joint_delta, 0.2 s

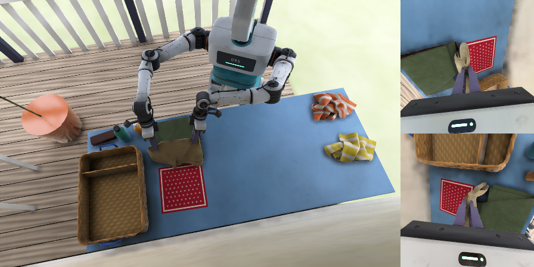R joints 103 34 -93 56 -81 77 83, 682 -256 224, 34 19 -92, -81 -44 -39, 10. L joints 110 -3 -99 66 90 -77 6, 585 -81 227, 43 -6 -90, 82 45 36, 9. Torso joints 329. Base. Camera 934 105 1296, -34 -15 -93, -33 94 -3

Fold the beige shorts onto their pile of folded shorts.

R497539496560494495517496 L497502501535493503535497 B500500500
